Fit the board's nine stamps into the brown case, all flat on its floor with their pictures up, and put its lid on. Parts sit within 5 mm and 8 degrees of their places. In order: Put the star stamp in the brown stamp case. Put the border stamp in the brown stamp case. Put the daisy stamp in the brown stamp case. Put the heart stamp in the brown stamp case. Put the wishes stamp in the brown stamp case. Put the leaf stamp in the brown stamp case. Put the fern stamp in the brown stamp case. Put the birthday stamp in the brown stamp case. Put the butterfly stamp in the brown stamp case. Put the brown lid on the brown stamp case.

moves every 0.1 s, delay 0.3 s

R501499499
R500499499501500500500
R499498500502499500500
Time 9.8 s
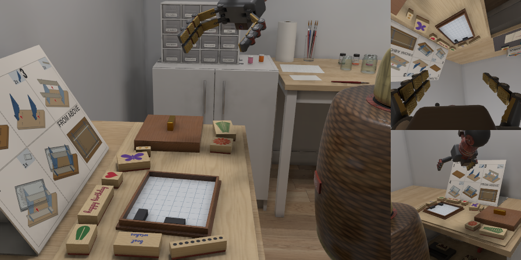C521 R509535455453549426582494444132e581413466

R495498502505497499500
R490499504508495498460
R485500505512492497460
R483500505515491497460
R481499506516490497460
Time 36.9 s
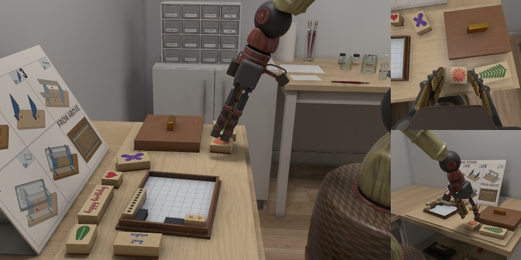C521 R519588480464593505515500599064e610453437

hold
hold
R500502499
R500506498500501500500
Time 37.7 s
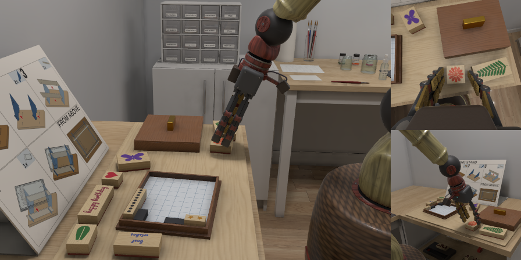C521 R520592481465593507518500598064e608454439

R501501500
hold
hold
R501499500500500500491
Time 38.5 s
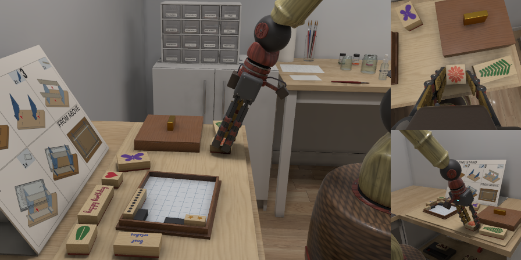C521 R520595481465594507518500598053e605454440

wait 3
R501500499
hold
hold
R501495499
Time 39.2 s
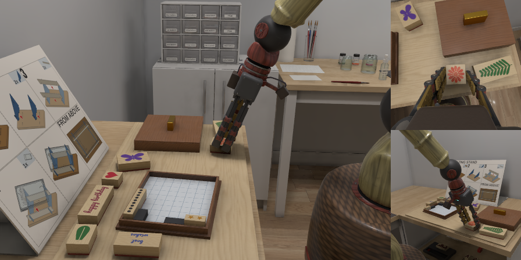C521 R520595481465594507518500598052e605454440

R500490497
R496482490
R491477481
R486476468500499500500
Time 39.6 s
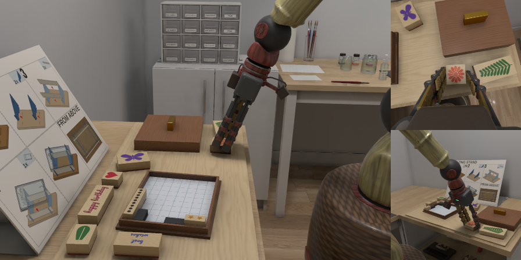C521 R520595481466594507518500598052e605454440

R481479458
R477485452
R476492449499499501500
R476497448
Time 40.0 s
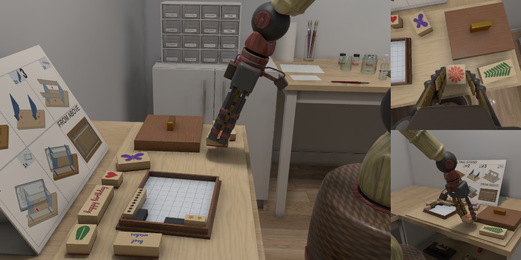C521 R516587474466594507518499598052e611453437

R476498448499498501500
R476498449
R476499449
R476499449
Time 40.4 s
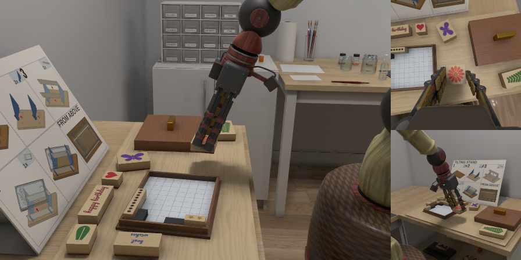C521 R507584454465593508518498598052e610452437

R476500449498498500500
R477501450
R479502454
R483504463499499501500
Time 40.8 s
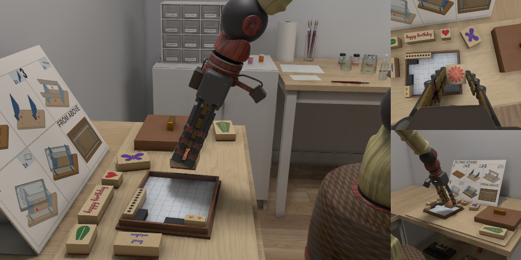C521 R497583433465593508516498599052e602453437

R489505475
R495505487
R499503496
hold
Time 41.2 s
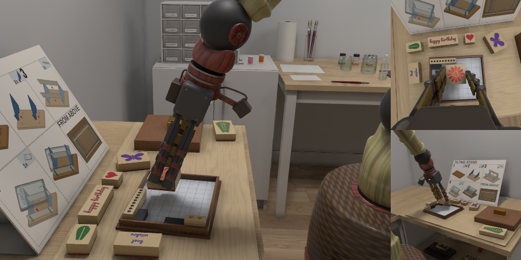C521 R488585414465593507515499599052e591454432

hold
hold
hold
hold
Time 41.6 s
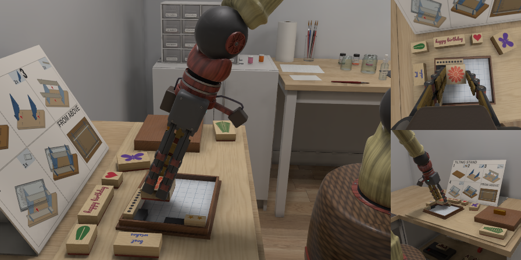C521 R487587410465593506514499599052e588455431

R500498501
hold
hold
R501498501
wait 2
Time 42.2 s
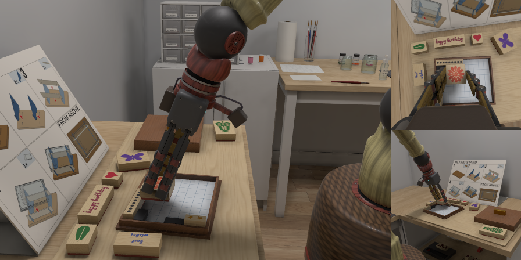C521 R486587410465593506514500599052e588455431

R501499501
R501501501
R501503501
R501505501
R501507501
R501507501
R500506501
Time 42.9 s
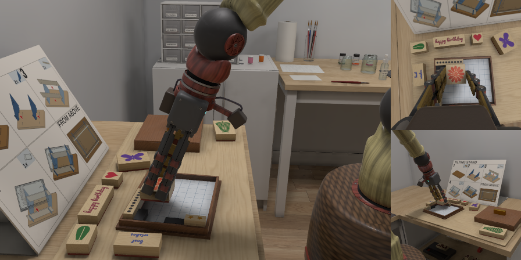C521 R486587411465593505514500599052e588455431

R500505501
R500505500
R500504500
R500503500
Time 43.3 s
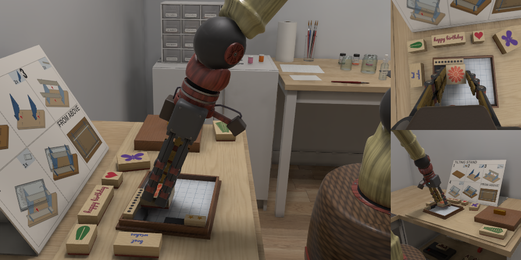C521 R486591411465593506514499599052e585456430

R500502501500500500510
R501501501500500500507
hold
hold
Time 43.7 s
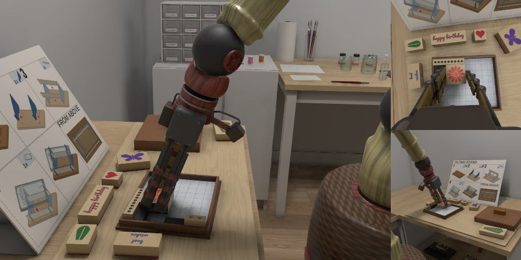C521 R486593410465593506514499599052e583457429

hold
R501498500
hold
hold
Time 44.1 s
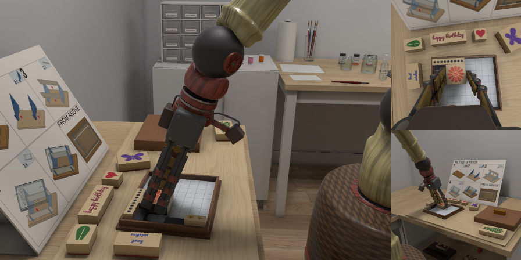C521 R486594410465593506514499599059e583457429

hold
R501494501
R500489501
R498484503
R494482507499500498488
R484483515499499494500
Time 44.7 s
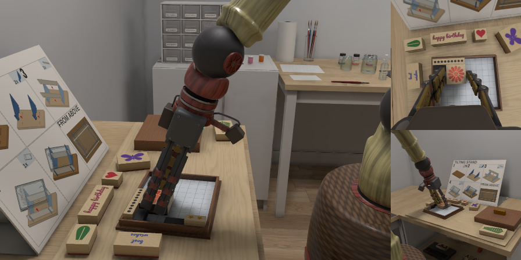C521 R486594410465593506514499599060e583457429

R474487524499499490500
R464493531498499487500
R459498535498498485500
R459503536498498485500
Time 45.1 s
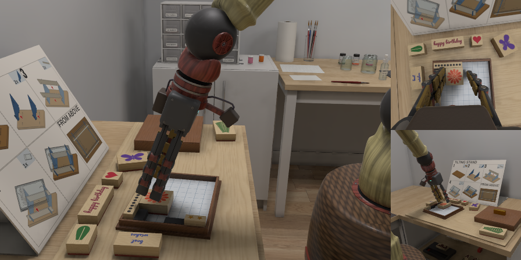C521 R483587413468595505514500599060e584456431

R462506534499498487500
R471507527499499490500
R480507519499499493500
R490506511
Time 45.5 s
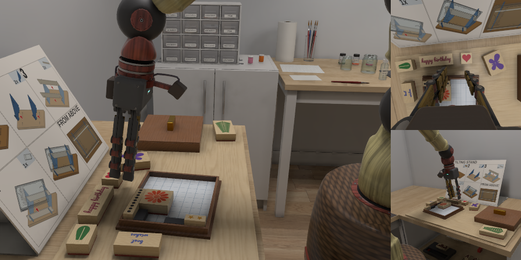C521 R466586426488599501511500599048e563462433

R497504504
R501501501501500500500
hold
hold
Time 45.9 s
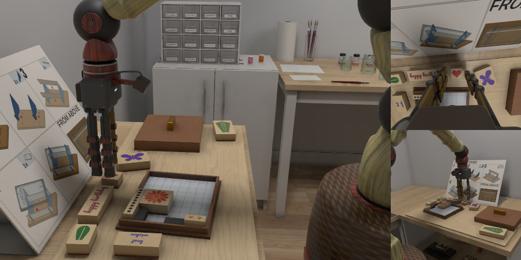C521 R456590434500600500510500600048e548469436

hold
R501501501499500501500
R500504501
R500507501
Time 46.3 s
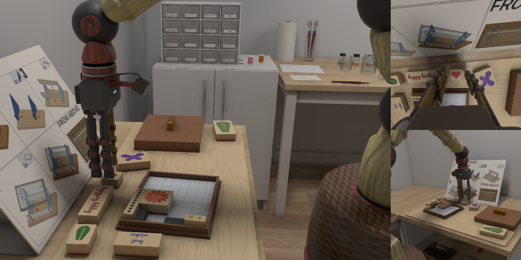C521 R456591434501600500510499600048e548470436

R500508501500500500483
R501506501
R502504501
hold
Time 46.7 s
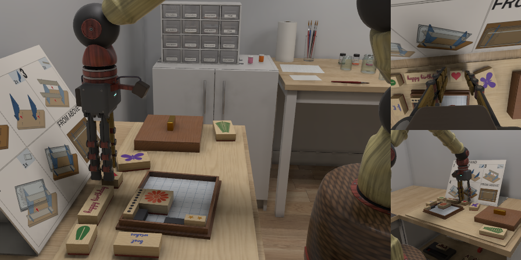C521 R456593434500600500510500600048e547470436

hold
hold
R501498501500501501491
Re493499500
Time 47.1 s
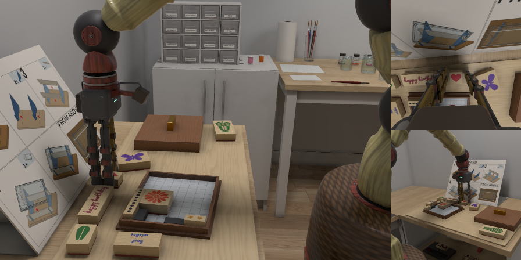C521 R456595435500600500510500600045e546471436

R501498501500500500500
R500499501500500500491
R500499501500500500500
hold
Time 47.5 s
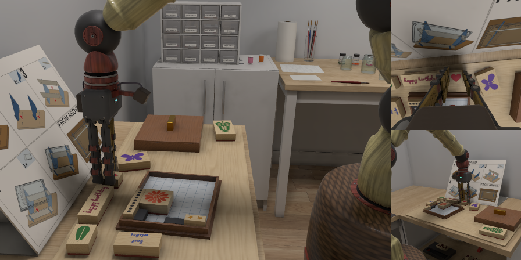C521 R456595435499600500510500599035e546471436

hold
R502494499500499500500
R504488498500497500500
R506480494500492500500
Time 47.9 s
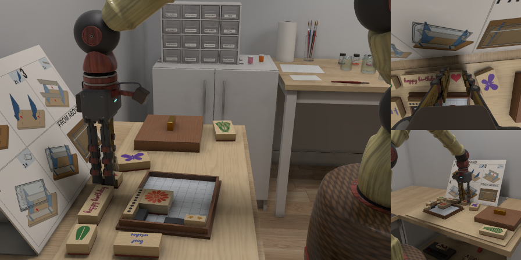C521 R456595435500600500510500599034e546471436

R509475490500488500500
R511473486500484500500
R513475485500482500500
R513482485500481500500
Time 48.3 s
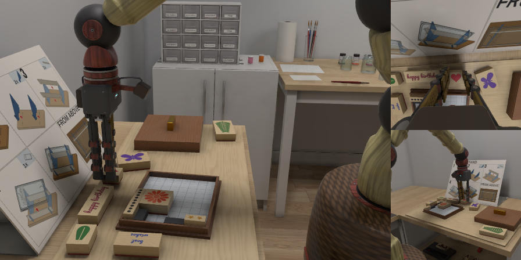C521 R457591433500600500505500600034e548469436

R512488485500481500500
R513494484500481499500
R513497484499481499500
R513498484499481500500
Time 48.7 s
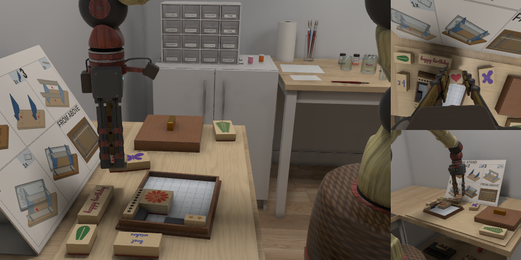C521 R462582427499600500481500598034e555465434

R513498485500481500500
R513498485500481500500
R513499484500482500500
R513499484500482500500
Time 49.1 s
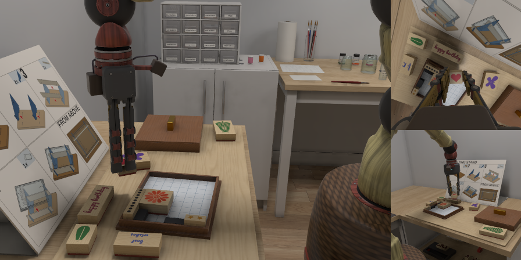C521 R466581421500600500455500589034e559463431

R513498484500481500500
R513498485499481499500
R513498485499481499500
R513498485500481500500
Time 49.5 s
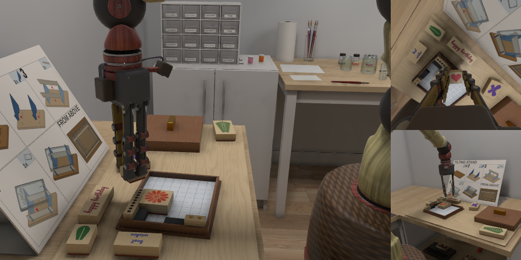C521 R471581414500600501433499574034e563461429

R513498484500481500500
R514498484500481500500
R513500484499482500500
R512502485499482500500
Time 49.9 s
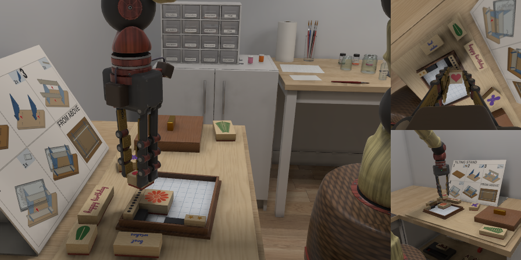C521 R476581407500600500415500553034e566460427

R511505486500483500500
R510507489500486500500
R508508493500491500500
R504506497499495500500
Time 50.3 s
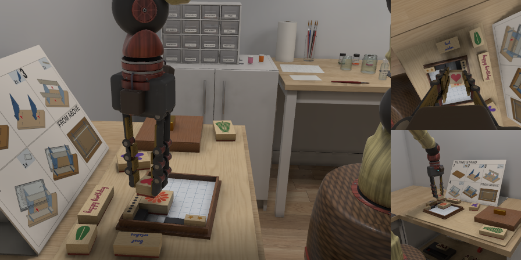C521 R481582401500600500404500529034e569459426

R502504499
hold
hold
R501498501
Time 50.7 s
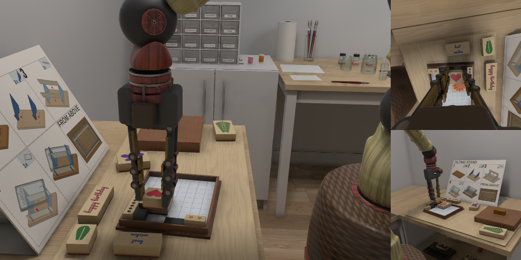C521 R484585397500600500401500514034e569460424

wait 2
R500500501
R500502501
R500504501
R501506500
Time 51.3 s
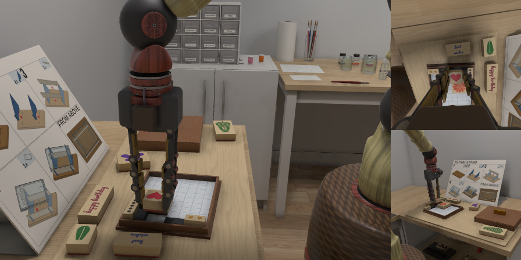C521 R484586397500600500401500514034e569460424

R501506501500499500500
R502506502
R501505502
R502505501
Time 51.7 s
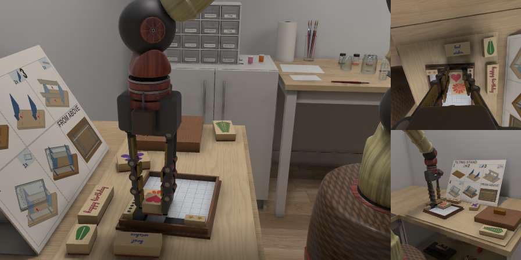C521 R484588397500600500401500514034e567461424

R501503501
R501500501
hold
hold
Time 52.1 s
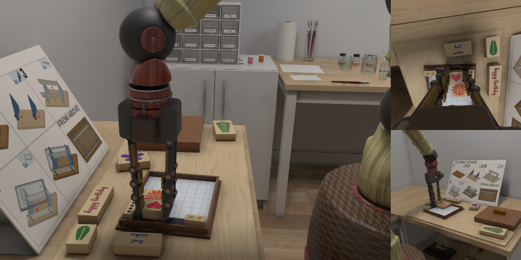C521 R484591397500600500401500513034e566462423

hold
R501501500
R501503499500501500500
R501504499
R501502500500500500510
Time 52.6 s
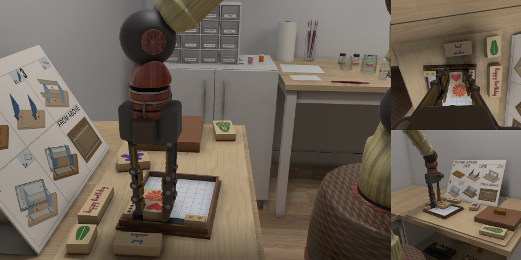C521 R484592397500600500401500513034e566462423

R501500501500500500507
R501499501
hold
hold
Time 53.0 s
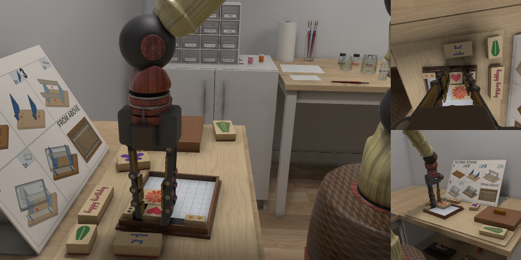C521 R484594397500600500401500514034e565462423

hold
hold
hold
R501494500
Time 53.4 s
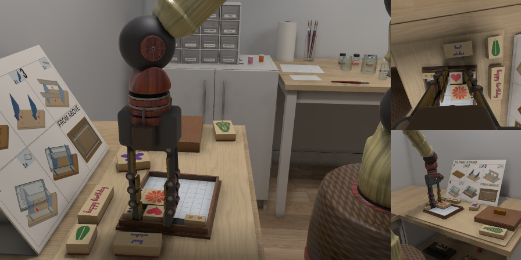C521 R484594397500600500401500514042e564462423

R500489498498499501500
R499482494495499501500
R498479491491498501540
R496479488489498501540
R496483486487497501540
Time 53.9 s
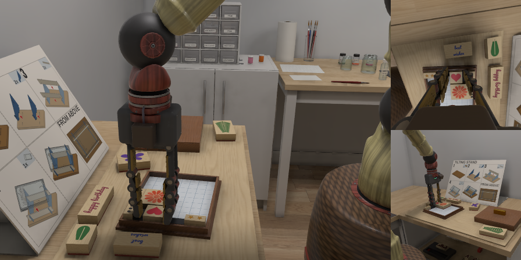C521 R484592396500600499401500514042e565462423

R496491485487497501540
R496498485487497502537
R496505486487497502500
R496508487487498502500
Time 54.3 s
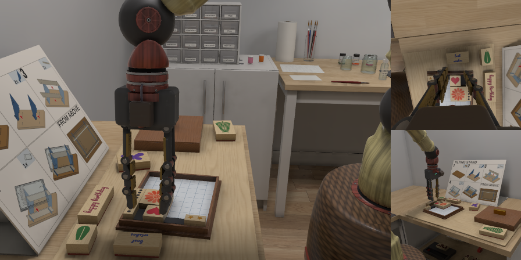C521 R483585391499599485401501511046e568460426

R497511489490498501500
R498511493493499501500
R500509497496499501500
R501505499
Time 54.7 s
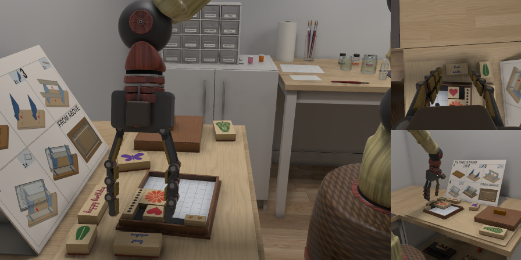C521 R481586385498595468400500507079e566461427

R502501500499500500500
hold
hold
hold
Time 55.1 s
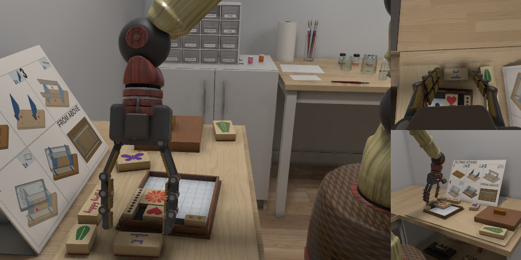C521 R480591383498592462400500505083e563463427

R500502501
R500505501500500501500
R500508501
R501508501500500500483
R501506501
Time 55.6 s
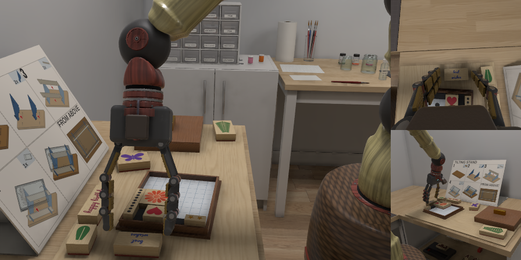C521 R480591383498592461400500505083e563463427

R501504501
hold
hold
hold
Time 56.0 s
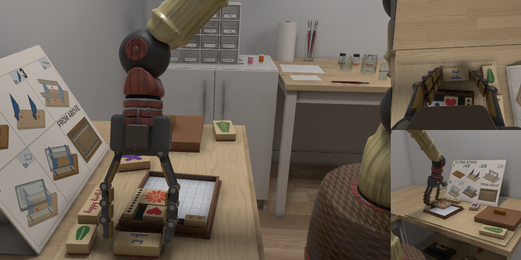C521 R480595383498592462400500505083e561465427

hold
hold
R501498501500500501492
Re493498498
